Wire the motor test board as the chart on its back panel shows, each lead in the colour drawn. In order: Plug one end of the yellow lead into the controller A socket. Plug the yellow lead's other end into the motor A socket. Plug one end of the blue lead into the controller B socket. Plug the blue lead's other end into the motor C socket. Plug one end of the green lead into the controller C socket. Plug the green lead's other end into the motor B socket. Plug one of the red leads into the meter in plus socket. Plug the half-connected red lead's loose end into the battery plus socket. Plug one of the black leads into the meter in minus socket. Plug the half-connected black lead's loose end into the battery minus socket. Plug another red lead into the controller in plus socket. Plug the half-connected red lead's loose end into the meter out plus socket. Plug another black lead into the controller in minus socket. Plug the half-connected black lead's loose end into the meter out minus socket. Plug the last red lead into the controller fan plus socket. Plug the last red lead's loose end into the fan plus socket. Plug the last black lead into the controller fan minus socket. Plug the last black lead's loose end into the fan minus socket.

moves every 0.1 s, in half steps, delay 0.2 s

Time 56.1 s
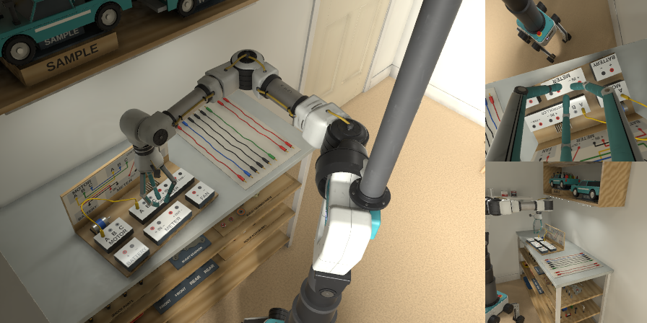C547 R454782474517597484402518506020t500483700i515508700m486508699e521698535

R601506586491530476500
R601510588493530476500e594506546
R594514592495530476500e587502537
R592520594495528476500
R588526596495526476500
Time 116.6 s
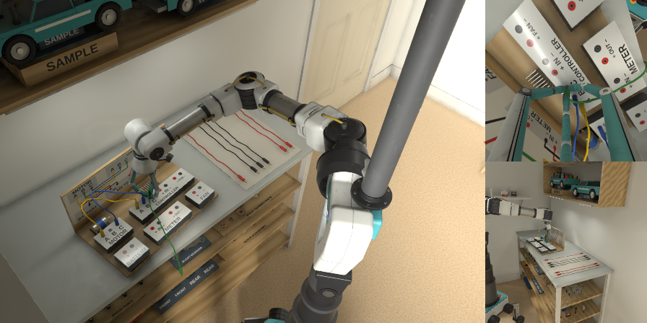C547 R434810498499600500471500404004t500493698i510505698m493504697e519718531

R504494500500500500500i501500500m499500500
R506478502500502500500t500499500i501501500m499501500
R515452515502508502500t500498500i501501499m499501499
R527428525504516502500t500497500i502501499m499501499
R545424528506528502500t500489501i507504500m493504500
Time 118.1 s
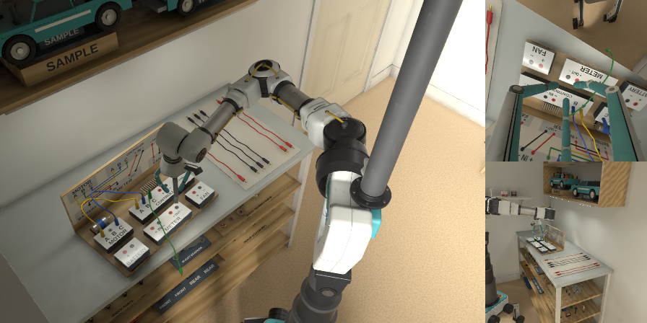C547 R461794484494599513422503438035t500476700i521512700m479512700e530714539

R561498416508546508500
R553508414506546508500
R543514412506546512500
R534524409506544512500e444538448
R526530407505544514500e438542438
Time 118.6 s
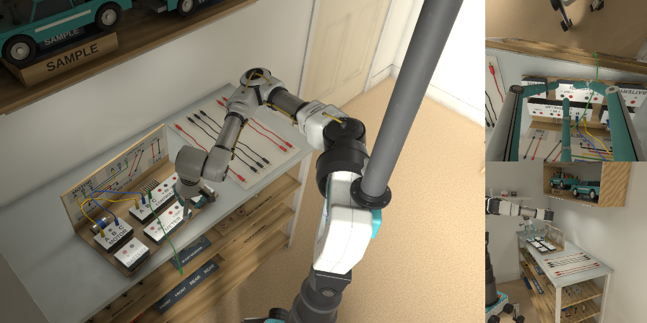C547 R473794467492598520405499467035t500476700i521512700m479512700e522719533

R520536405505544514500e435538429
R518538405505544516500e431524423
R516540407505544516500e427504419
R516544411503544516500e427488413
R511552418503544516500e437496415
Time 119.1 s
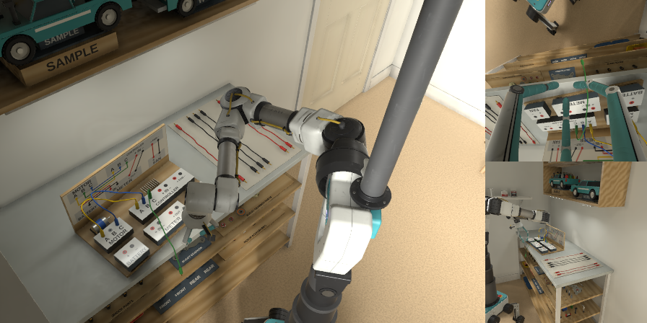C547 R477802448489596528401489499035t500476700i521512700m479512700e506726516

R509562428503544516500e447504416
R506576440503544518500e459516420
R502588452503542518500
R497602466503542520500
R493614478503542520500
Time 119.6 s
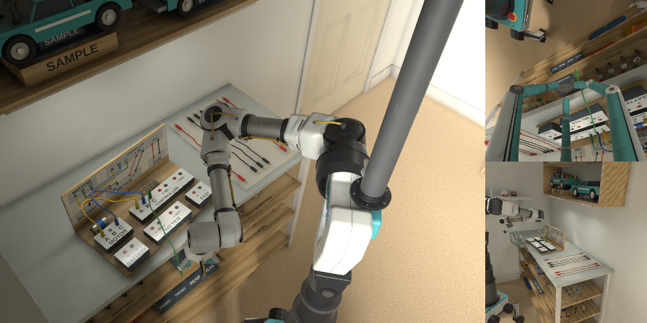C547 R478818433488593535409475533035t500476700i521512700m479512700e495728497

R490620488503540520500e516580459
R488618494501536518500e519572463
R490598498501528516500e519556473
R492574502502520512500e517542481
R496542500500512508500
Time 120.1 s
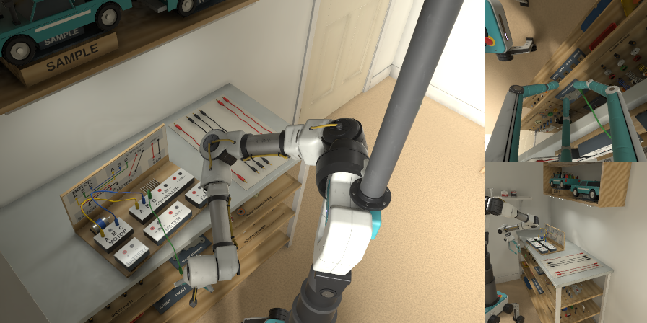C547 R476840432487590541423464554035t500476700i521512700m479512700e497744487

hold
hold
hold
hold
hold
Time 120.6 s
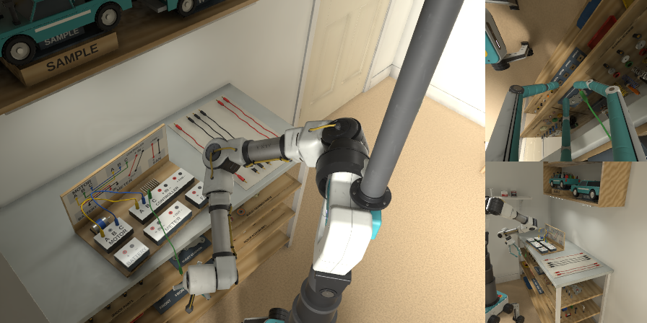C547 R475846432486590541428462558035t500476700i521512700m479512700e498747486

R502498498
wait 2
R489502514498500496500t500501500m501500500
R477504533496502490500
R458506556496502488500
R445504566496502488500
R446502562496502492500
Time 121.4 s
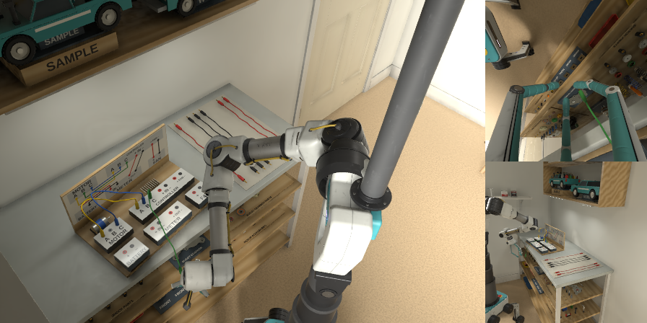C547 R472847437490591540427466559034t500477700i521512700m480512700e499745490

R454498546e499478526
R473498527
hold
hold
R500498498
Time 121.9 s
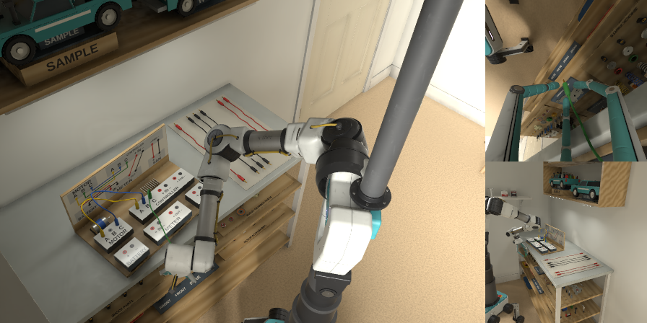C547 R464847446494592538426470560034t500477700i521512700m480512700e499742495

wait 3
Rt500504500i497498500m503498500
R500500498t500506500i495497500m505497500
Rt500506500
Rt500506500i495497500m505497500
R502498498t500506500i495497500m505497500
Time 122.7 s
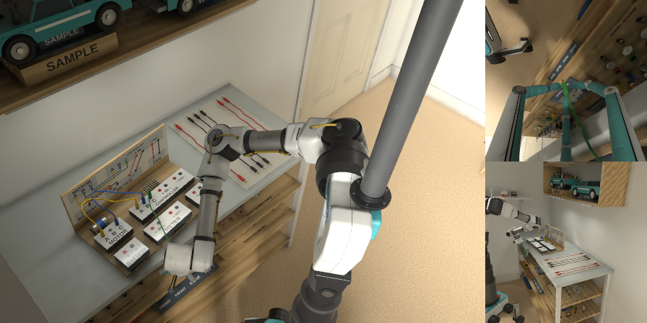C547 R463848446494592539426470560024t500482700i517510700m484509700e499742495

Rt500506500i495497500m505497500
Rt500506500i495497500m505497500
Rt500506500i495497500m505497500
Rt500502499i499499499m501499499
Rt500505497i492495496m507496496
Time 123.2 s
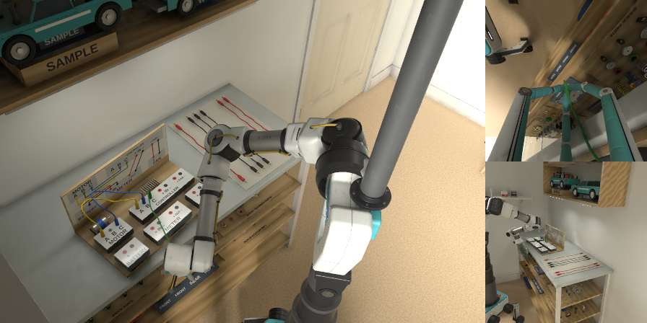C547 R463848446494592539426470560009t500491700i511506701m490506700e499742495

Rt500510496i486492494m513492494
Rt500513495i482490493m517490493
Rm516491494
Ri482490493m515492494
hold
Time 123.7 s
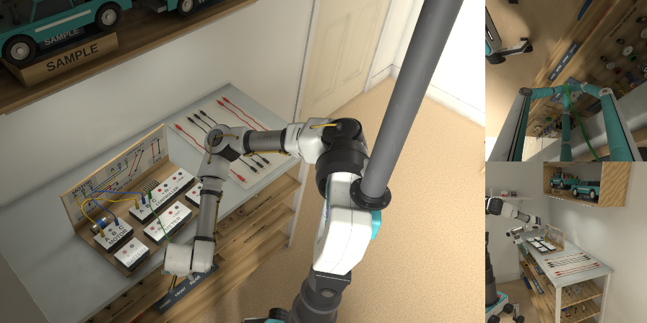C547 R463848446494592538426470560006t500492699i510506699m492505699e499742495

hold
R513484486
R521466475500496498500
R517432469500486498500
R507402470500476500500e483448515
R495378478498468500500e481430525
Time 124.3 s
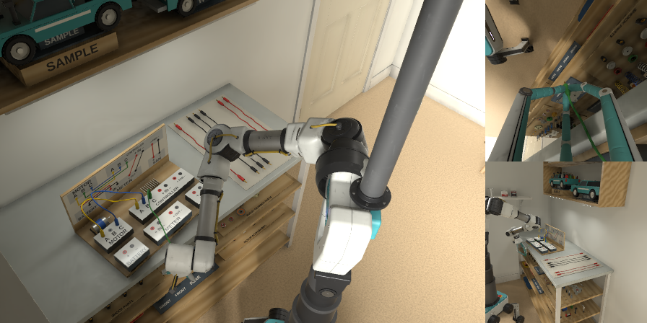C547 R465845444494592538425470559006t500492699i510506699m492505699e499740495

R487366481498464500500e483420531
R483362485496462498500e485416529
R481362485498462498500i483490492m515493494e489416530
R478364487498462498500e493412532
R474366489498460500500e497412530
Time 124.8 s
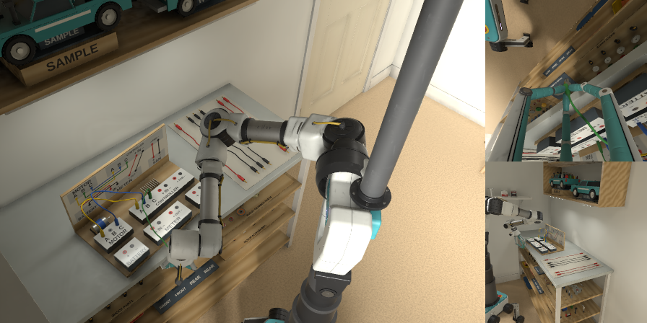C547 R462816439484593533412472537006t500492699i510506699m492505699e495724501

R458372500496458500500
R437388512496456500500
R413418531496460498500
R394448544498462500500
R386476558498466500500e521474533
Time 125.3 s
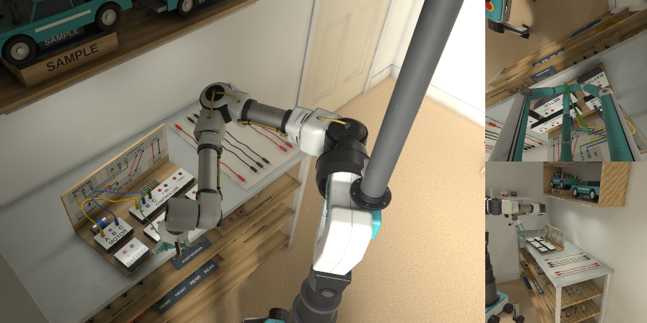C547 R453792439476594525405472512006t500493699i510506699m492505699e496707508

R380492561498470500500e519484529
R379502563498472500500e513494519
R379506565498472502500e509498514
R383510563498472502500
R392516560498474502500
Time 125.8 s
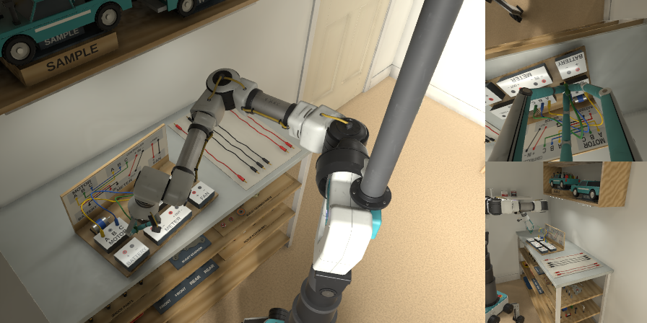C547 R428789451472595517404474490006t500493699i510506699m492505699e500704513

R414534549498480502500
R441552536500488502500
R467560523500494502500
R481554513e496526490
R492534508i483490493m515491494
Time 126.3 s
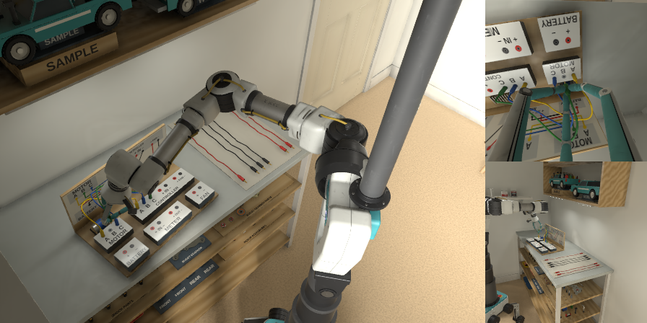C547 R408796462470595511407473476006t500493699i510506699m492505699e499708512

hold
hold
hold
hold
hold
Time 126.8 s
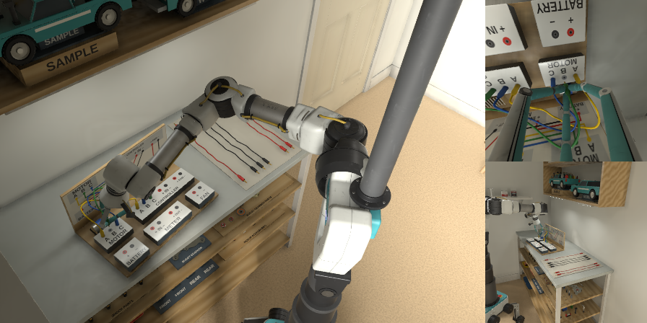C547 R406802464469594511407472476006t500493699i510505699m492505699e499710511

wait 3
R506504492
R510510488498500500500
R510514488
R504510494
R498508500
R496508502
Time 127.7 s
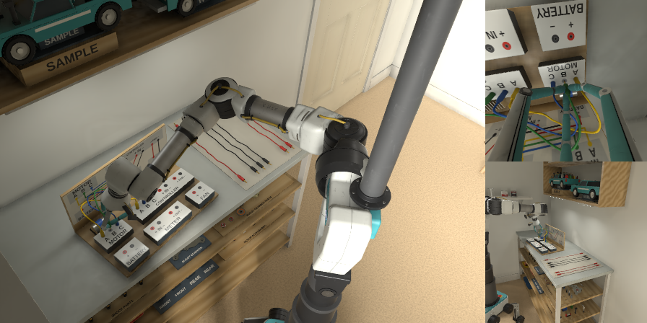C547 R407804463469595510407472476006t500493699i510505699m492505699e499711511

R498508500
R500508498
hold
hold
hold
